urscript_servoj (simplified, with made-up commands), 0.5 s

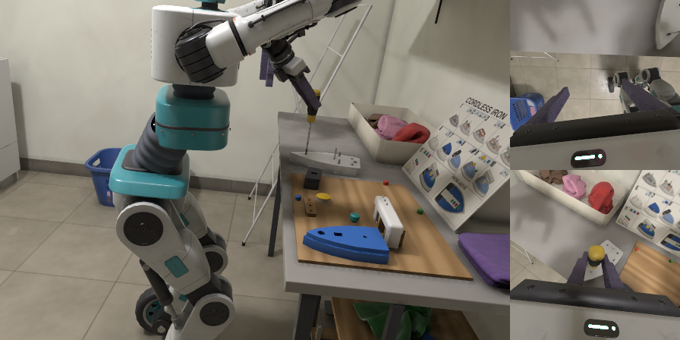R joints 120 4 -101 124 -112 78 -70, 398 69 199, 65 19 -74, 27 -96 0, 33. L joints 109 85 -83 128 -71 109 -133, 300 356 211, 0 0 -100, 0 -100 0, 128. Torso joints 301. Base. Camera 24 -1151 451, 16 92 -36, 99 -14 10
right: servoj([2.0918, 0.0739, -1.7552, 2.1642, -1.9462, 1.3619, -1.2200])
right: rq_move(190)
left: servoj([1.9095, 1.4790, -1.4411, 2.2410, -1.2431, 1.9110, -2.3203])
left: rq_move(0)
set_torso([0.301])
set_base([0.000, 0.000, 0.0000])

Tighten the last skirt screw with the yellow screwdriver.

right: servoj([2.0859, 0.0696, -1.7639, 2.1672, -1.9590, 1.3609, -1.2101])
right: rq_move(210)
left: servoj([1.9090, 1.4779, -1.4415, 2.2393, -1.2435, 1.9109, -2.3212])
set_base([0.000, 0.000, 0.0001])
